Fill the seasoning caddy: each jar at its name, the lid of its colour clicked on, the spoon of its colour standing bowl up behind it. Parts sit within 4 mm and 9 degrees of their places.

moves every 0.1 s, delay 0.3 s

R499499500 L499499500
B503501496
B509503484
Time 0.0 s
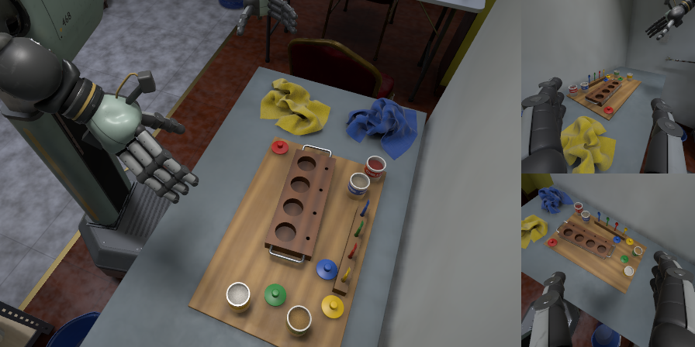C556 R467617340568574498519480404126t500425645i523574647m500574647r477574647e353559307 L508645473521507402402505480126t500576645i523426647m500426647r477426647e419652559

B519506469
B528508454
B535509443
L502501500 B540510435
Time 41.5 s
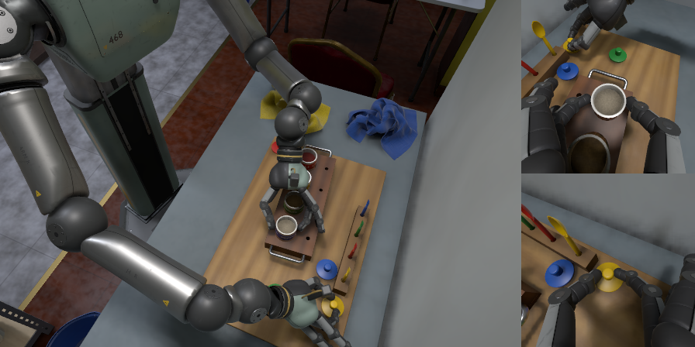C556 R542698302576564514520499402015t500483645i523602629m500515648r477599632e419646324 L519690345497565424400500504053t500536645i523421644m500466647r477420644e503666470

Rt500518491i500494505m500468484r500499501 Lr500484490
R500499501t500525486m500459475r500496503 L500498501i500488492r500487491
R499493501i500494505m500462476r500494505 L499493503i500491493r500491493
R498484502i500494505m500462476r500494505 L499486506i500492494
R494470506500498499500t500519491i500493505m500468483r500493505e493494492 L499480516
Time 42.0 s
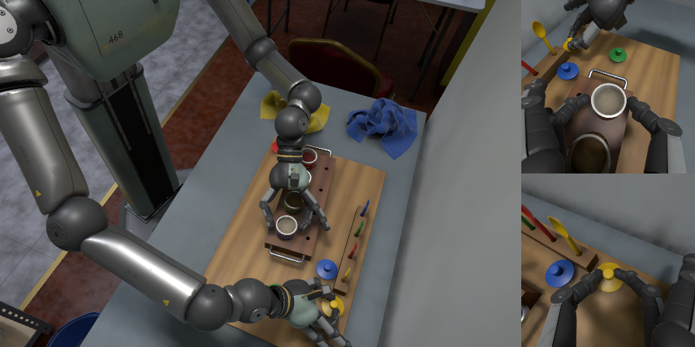C556 R542698302576564514520499402011t500485645i523599632m500514647r477598633e419646324 L519690345497565424400500504054t500537645i523407636m500465647r477405635e503666470

R488460513500496499500t500513494i500493505m500477489r500494504e488493489 L499477527501499500500t500498500m500502500r500498498
R483458521500494500500t500512495i500494504m500478490 L499482539t500495500m500505500r500499499
R482462530500493500500i500494504 L498489548501498500500t500491500m500509500
R485474540500493500500t500515493m500475488r500503498 L498493552t500489500m500511500
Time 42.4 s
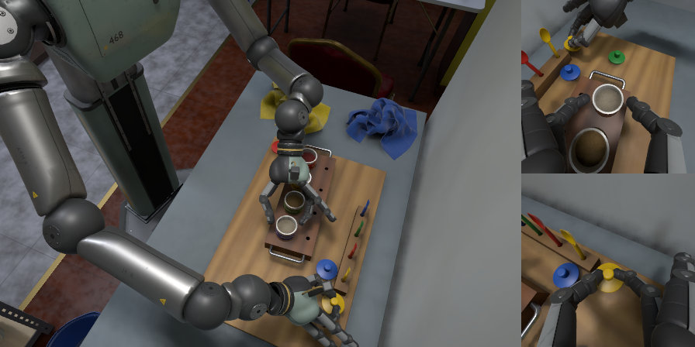C556 R540690304576564516522498402011t500485645i523592638m500514647r477590640e415645321 L519684349497565424400500503054t500537645i523397629m500465647r477398630e505665474

R487487549501493500500t500518492m500471485 L498495553501498499500t500497499m500505499
R490495552501493500500t500520490i500499500m500468482 L498498552t500488497i500502502m500517495r500504503
R490498553500492500500t500519491m500470484r500503498 L497500552501498500500t500498500i500500499m500502500r500499500
R490499553500492500500t500513494i500499500m500478490r500502499 L497503551501498500500t500496501m500501501
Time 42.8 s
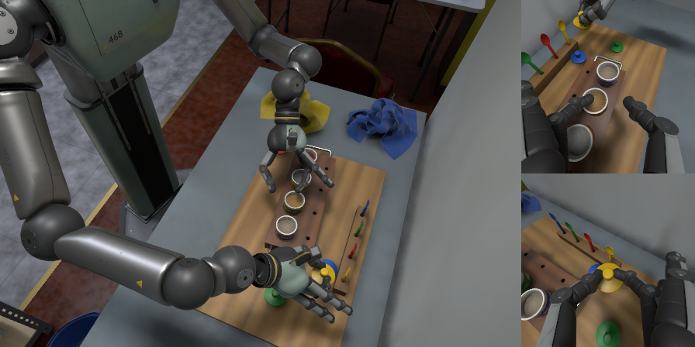C556 R532677321573564524532498405011t500485645i523585642m500513647r477585642e409647320 L518679373501566425400501500035t500528645i523397629m500475647r477398629e504665492

R491499553501493500500t500511496i500497502m500481492 L497507551501498500500t500496499i500500499m500505499r500499499
R493499554501493500500i500496502 L497513549501498500500t500486496i500501501m500520493r500504504
R495499554500493500500t500512495r500502499 L497517546t500499500i500496497m500499500r500499500
R498499551500494500500i500499500 L498517538500499500500m500492503
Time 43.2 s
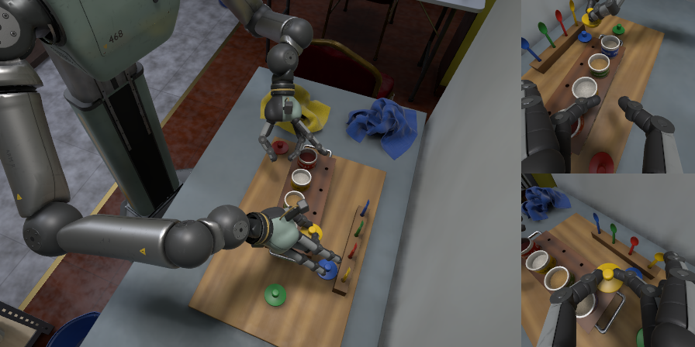C556 R528676344570564531542498409011t500485645i523584643m500514647r477587642e407653325 L517681395503567426400501497026t500524645i523401632m500480646r477398629e498660515

R500500549501494500500i500499500 L498516531500498500500
R502499542501494500500 L498513522i500497497
R502499533500495500500i500497501 L498510516501499499500r500498498
R501501524500497500500 L499506511
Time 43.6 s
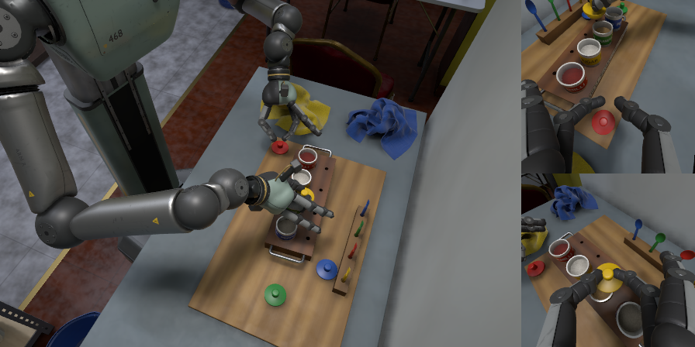C556 R527676367567564538550499414012t500484645i523581644m500514647r477588641e410657331 L517688413505568426400501494023t500521644i523400631m500481646r477399631e485654533

R500503516500498500500e503502503 L499503507i500497497
R499505508 L498502503i500496496
R499505502 L498501501
R498504500
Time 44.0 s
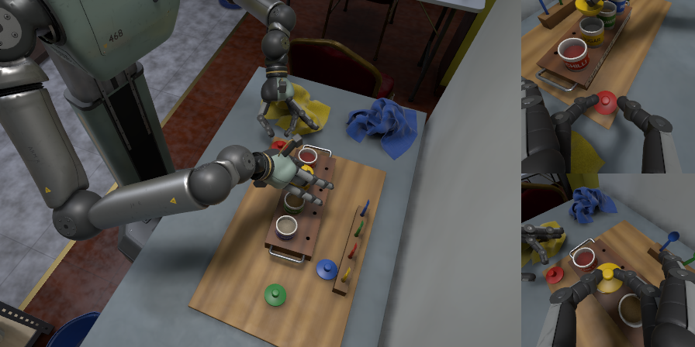C556 R528677377565564541555499416012t500484645i523578645m500514647r477587641e414658334 L517691418506568427400502494026t500522645i523400632m500479647r477399631e480652537

hold
hold
R499499500
hold
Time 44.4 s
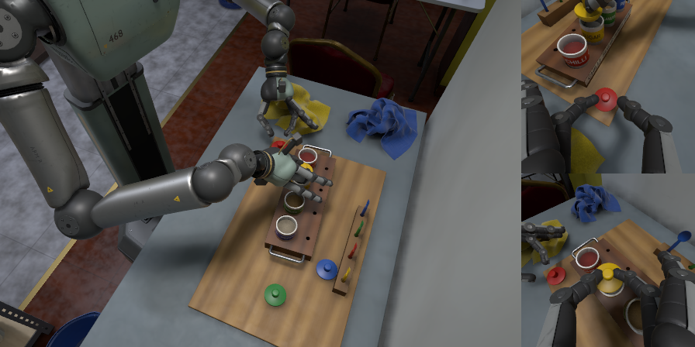C556 R528679379564564542555499417012t500484645i523578645m500514647r477587641e413659334 L516692418506568427400502494026t500522645i523400631m500479647r477399631e480652538

L499499500
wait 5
L498499499
R498499499
hold
L499500500
R499500500
R498502498
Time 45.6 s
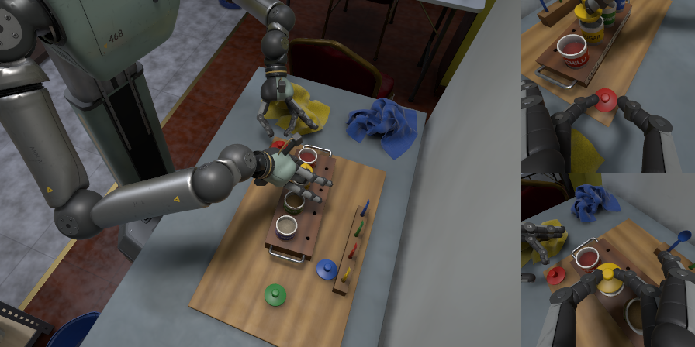C556 R528679379564564542555499417012t500484645i523578645m500514647r477587641e413659334 L516692418506568427400502494026t500522645i523400631m500479647r477399631e480652538

R497504496
R497506496
R498507498
R499505500
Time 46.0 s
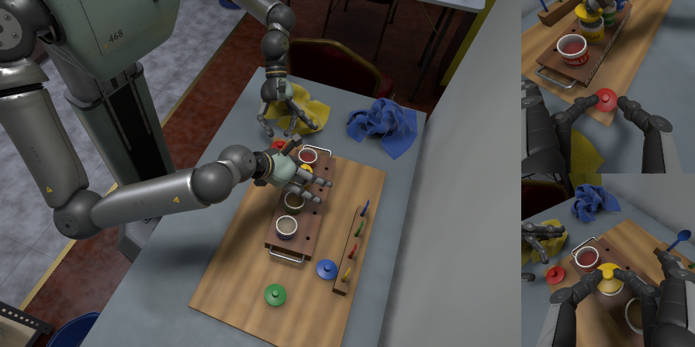C556 R528680378564564542555499417012t500484645i523578645m500514647r477587641e412659334 L516692418506568427400502494026t500522645i523400631m500479647r477399631e480653537

R499503501
hold
hold
hold
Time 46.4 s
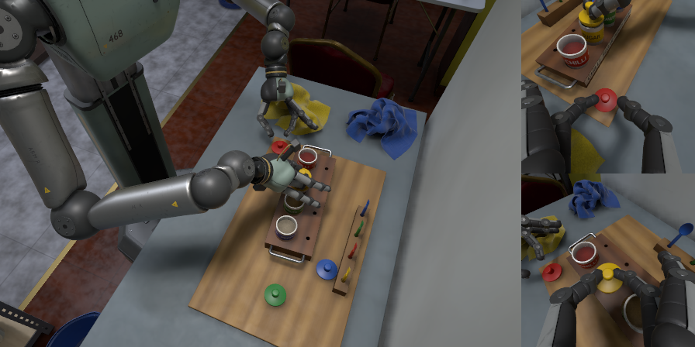C556 R528683377564564542555499417012t500484645i523578645m500514647r477587641e411660335 L516692418506568427400502494026t500522645i523400631m500479647r477399631e480653537

R498504499
R497509499
R496514498t500513494m500479490
R495519497t500516493m500475488
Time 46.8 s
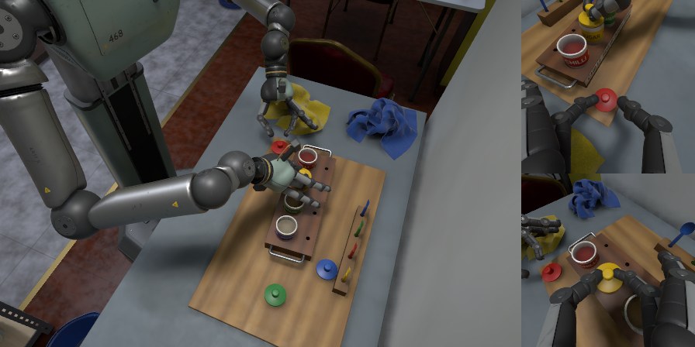C556 R528683378565564542555499417012t500484645i523578645m500514647r477587641e411660335 L516692418506568427400502494026t500522645i523400631m500479647r477399631e480653537

R494523496t500518492m500471485
R494527496t500521490m500468482
R493528496t500523489m500465480
Rt500525487m500462476
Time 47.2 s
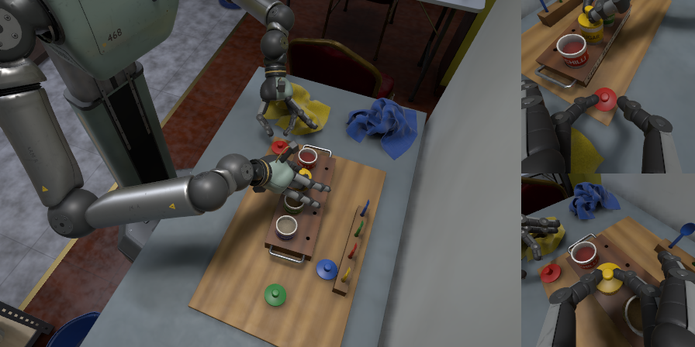C556 R528684378567561543555498417012t500484644i523578645m500513647r477587641e409661336 L516692418506568427400502493026t500522645i523400631m500479647r477399631e480653537

R494528496
hold
R494527496
R495522497
R496515498
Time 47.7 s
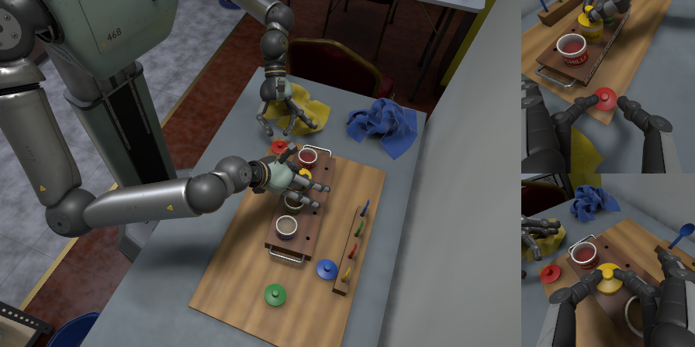C556 R528684378567560543555498417012t500484644i523578645m500513646r477587641e409661336 L516692419506568427400502493026t500522645i523400631m500479647r477399631e480653537

R497506498
R498498499498500503500
R499493500
R499490500 L498498500
R498490500t500523489m500466480
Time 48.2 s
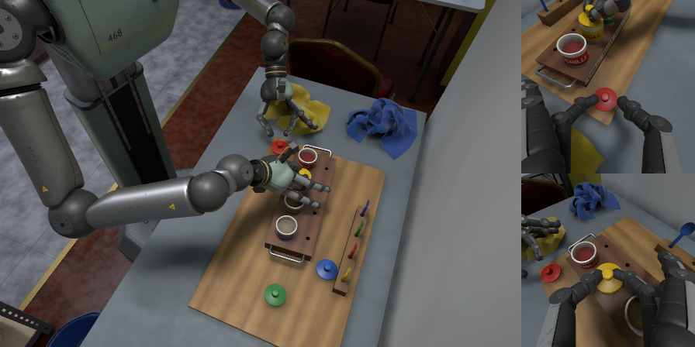C556 R528683377565563542555499417011t500484644i523578645m500513646r477587641e411660335 L516692418506568427400502494026t500522645i523400631m500479647r477399631e480653537

Rt500522490i500499500m500467481
Rt500516494i500497501m500475488r500500499
Rt500512496i500498501m500481492
hold
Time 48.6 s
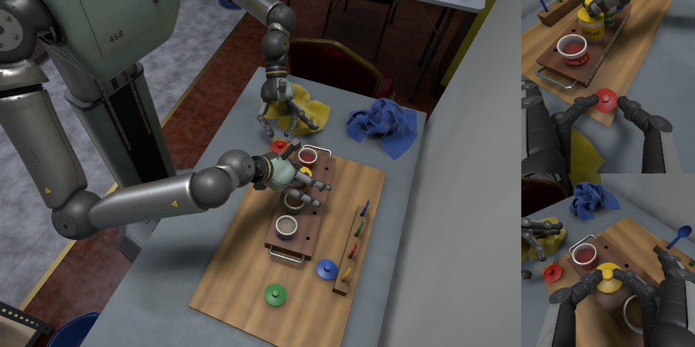C556 R528681377565564542555498417011t500484644i523578645m500513646r477587641e412659335 L516692418506568427400502494026t500522645i523400631m500479647r477399631e480652537

Ri500501500r500503498
Rr500505497 L499500500
R499502500 L500503498
R499504500 L501508497
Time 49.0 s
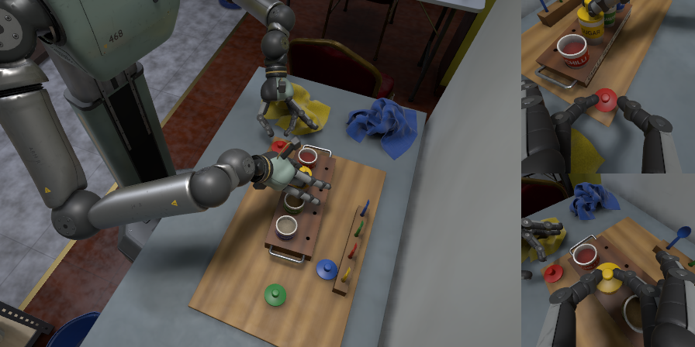C556 R528681377565564542555499417012t500484645i523576646m500513647r477583644e412659335 L516692418506568427400502494026t500522645i523400631m500479647r477399631e480652537

R498505500 L501513495
R498504500t500509497m500485494 L501516494t500499500i500497498m500502500r500498498
Rt500503499m500495498r500499500 L500513495t500496501m500505500
Rt500499500m500501500 L499508496
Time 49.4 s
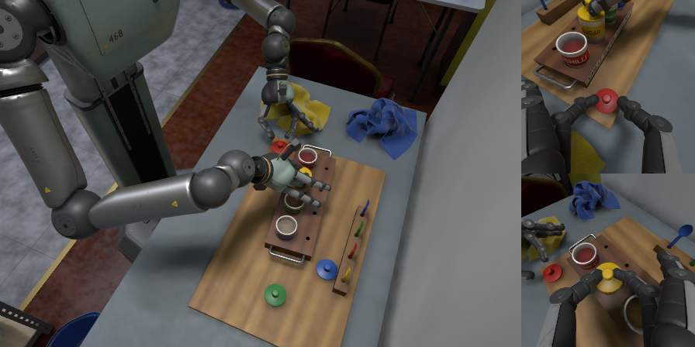C556 R528683377565564542555499417012t500484645i523577645m500513647r477588641e411660335 L517696416506568427400502494026t500522645i523400631m500479647r477399631e479654536

L499504498t500496500m500505500
Rt500499500 Lt500494500m500505500
Rt500499500m500500499 Lt500494500m500505500
Rt500497500m500502500 L499500500m500506500
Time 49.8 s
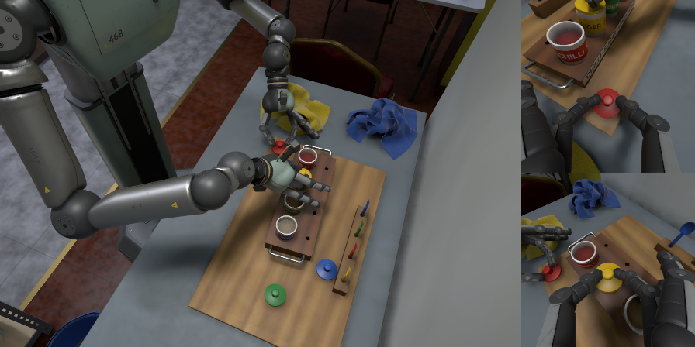C556 R528683377565564542555498417015t500483645i523577645m500515647r477583644e411660335 L518700415506568427400502494018t500519645i523398629m500483647r477400631e478657534

Rt500493499i500508496m500508499r500506497 Lt500495498i500501501m500509497r500498498
Rt500492500i500514492m500507500r500512493 Lt500486493i500505504m500524488r500501500
Rt500496500i500517490r500516489 Lt500479489i500506505m500532481r500504503
Rt500499500i500513491m500502500r500511492 Lt500480490i500506505m500530483r500506505
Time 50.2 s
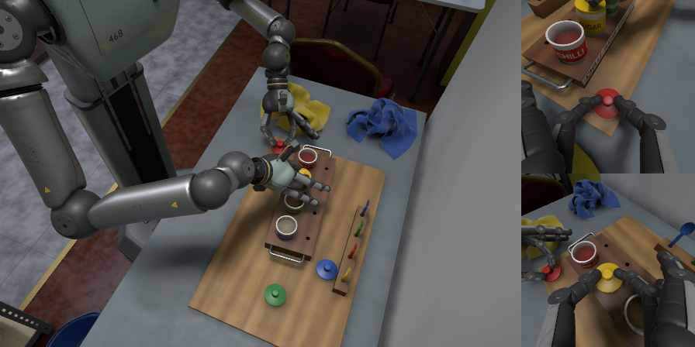C556 R528683377565564542555498417020t500480645i523578645m500517647r477582644e411660335 L518700415506568427400502494013t500516646i523398629m500485648r477400631e478657534

R499498500i500511492 L498499500t500479490i500506505m500531482r500505504
R497493499i500508494r500505496 L499494501t500478489i500506505m500533480r500503502
R494488496500501500500i500507495r500506495 L499486500t500478488i500507505m500534479r500503502
R491484485500504500500r500505495 L503473496t500477488i500507504
